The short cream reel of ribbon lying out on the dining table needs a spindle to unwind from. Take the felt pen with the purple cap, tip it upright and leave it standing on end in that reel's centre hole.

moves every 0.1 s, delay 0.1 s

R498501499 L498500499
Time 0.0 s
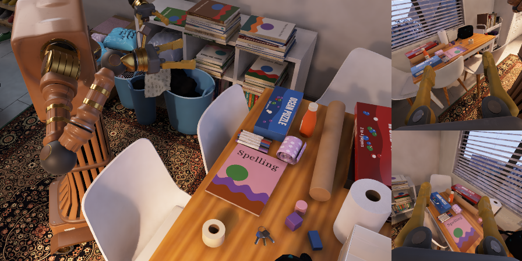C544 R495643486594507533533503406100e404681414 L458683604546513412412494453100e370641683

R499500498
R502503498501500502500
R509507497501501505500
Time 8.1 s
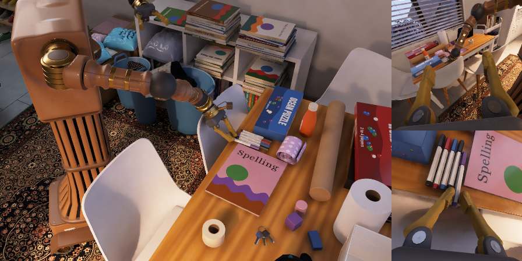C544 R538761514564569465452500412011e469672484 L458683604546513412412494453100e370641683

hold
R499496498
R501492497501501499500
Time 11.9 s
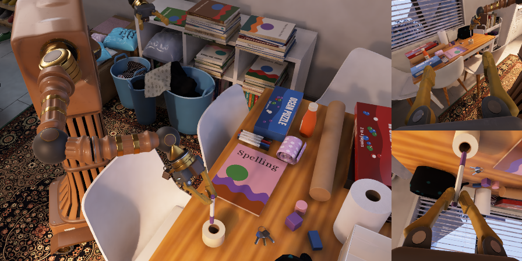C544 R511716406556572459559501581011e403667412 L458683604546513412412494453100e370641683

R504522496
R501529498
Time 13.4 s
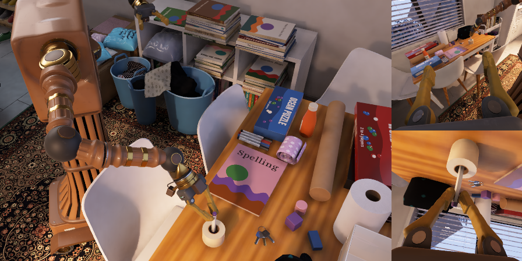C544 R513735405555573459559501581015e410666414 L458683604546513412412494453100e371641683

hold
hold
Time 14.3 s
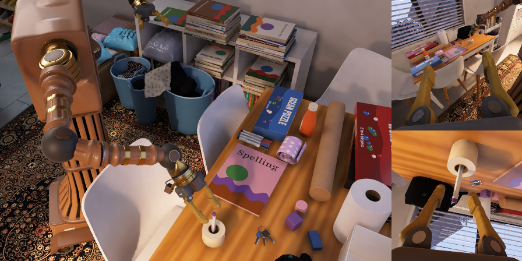C544 R511732407555573459559501581050e407667413 L458683604545513412412494453100e371641683

R475447517
R479452513
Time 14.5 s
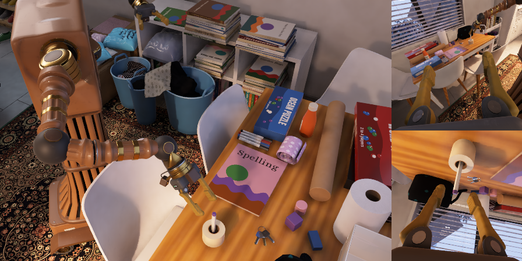C544 R507725409555573459559501581050e402668412 L458683604545513412412494454100e371640683

R485462509
R490476505
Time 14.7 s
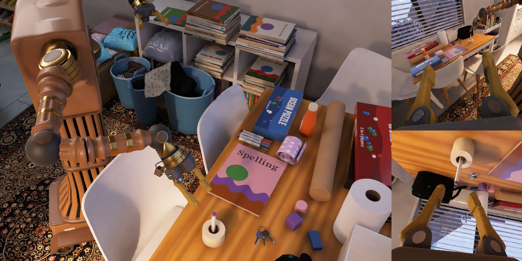C544 R504717412555572459559501581050e398669412 L458683604545513412412494454100e371640683

hold
hold
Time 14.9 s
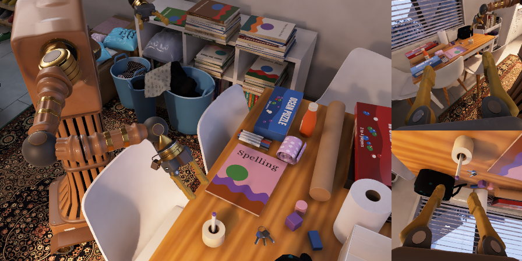C544 R502712413555573459559501581050e396669412 L458683604545513412412494454100e371640683

hold
hold
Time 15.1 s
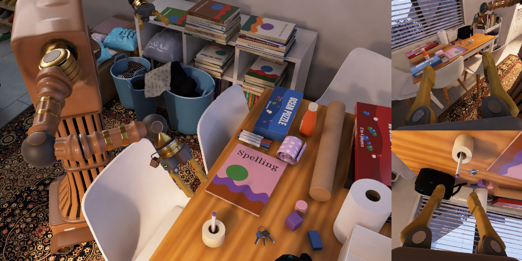C544 R502710413555573459559501581050e396669412 L458683604546513412412494453100e371641683

hold
hold
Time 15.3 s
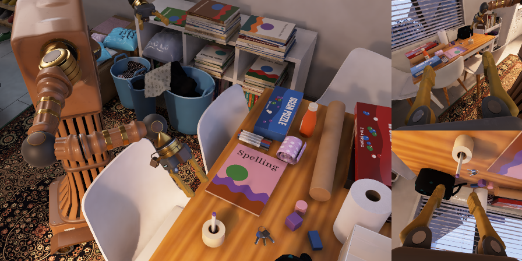C544 R502710413555573459559501581050e396669412 L458683604546513412412494453100e371641683

hold
hold
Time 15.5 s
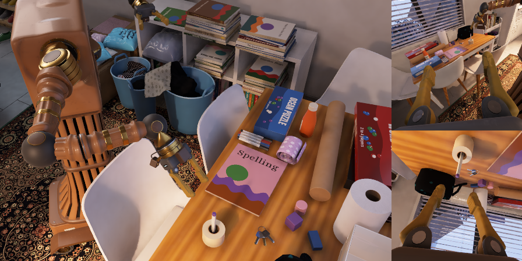C544 R502710413555573459559501581050e396669412 L458683604546513412412494453100e371641683

hold
hold
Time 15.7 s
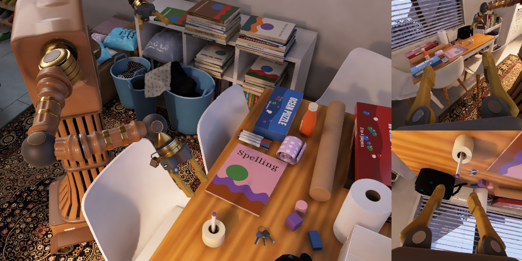C544 R502710413555573459559501581050e396669412 L458683604546513412412494453100e370641683

hold
hold
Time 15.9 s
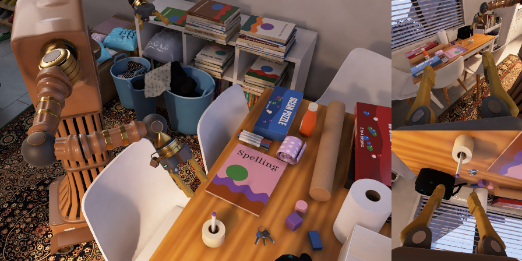C544 R502710413555573459559501581050e396669412 L458683604546513412412494453100e370641683

done
